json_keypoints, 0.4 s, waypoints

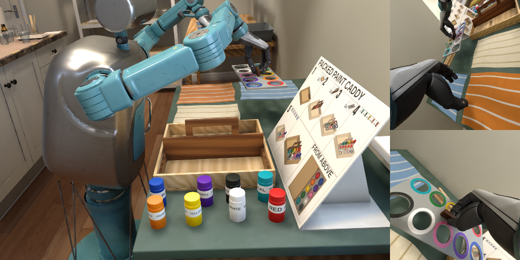R 578 122 183, 1 0 -100, 100 3 1, 4, tips 15 37 124, 23 55 125, 4 57 125. L 421 437 201, 1 0 -100, -71 71 -1, 59, tips 15 -10 124, 21 -84 126, 4 -84 125. Base. Camera 425 -1063 518, -6 90 -42, 100 4 -7
{"right": {"points": [576.9, 122.3, 302.6, 565.7, 121.9, 182.6, 589.6, 122.6, 182.7], "thumb": [15.1, 37.4, 123.9], "index": [22.5, 55.3, 125.3], "middle": [4.4, 57.3, 124.6]}, "left": {"points": [420.7, 437.0, 321.2, 393.4, 464.6, 200.9, 449.3, 408.7, 201.4], "thumb": [14.7, -10.0, 124.4], "index": [21.4, -83.8, 125.5], "middle": [4.3, -84.4, 125.1]}, "base": [0.0, 0.0, 0.000]}

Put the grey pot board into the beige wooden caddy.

{"right": {"points": [490.4, 33.6, 309.3, 481.7, 28.8, 189.3, 499.4, 38.1, 189.3], "thumb": [19.8, 70.0, 107.6], "index": [19.1, 33.5, 114.4], "middle": [4.8, 46.1, 119.1]}, "left": {"points": [420.5, 436.7, 321.5, 393.2, 464.4, 201.3, 449.1, 408.4, 201.7], "thumb": [14.8, -10.5, 124.4], "index": [21.4, -84.0, 125.5], "middle": [4.3, -83.8, 125.2]}, "base": [-0.1, -0.2, 0.000]}
